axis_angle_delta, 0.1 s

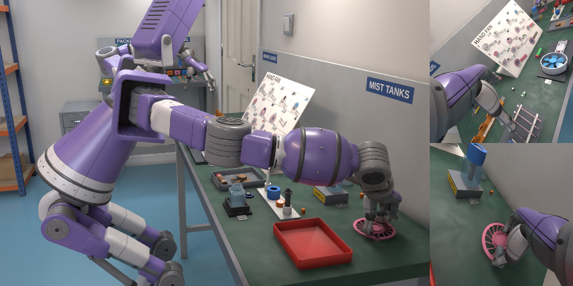R 572 -526 3, 0 -1 -100, 84 55 0, 22, tips 16 20 107, 17 70 108, 6 44 74, -10 40 66. L 339 401 187, 0 0 -100, -82 57 0, 96, tips 15 12 123, 21 -106 124, 4 -106 125, -13 -107 122. Base. Camera 29 -1231 480, 21 93 -31, 97 -23 -1

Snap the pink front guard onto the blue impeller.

right position: 0.0 0.0 0.0; gripper: 0.6; thumb: 0.1 0.5 -0.2; index: 0.1 -0.4 -0.2; middle: 0.0 0.0 -0.2; ring: 0.0 0.0 -0.2
left position: 0.0 0.0 0.0
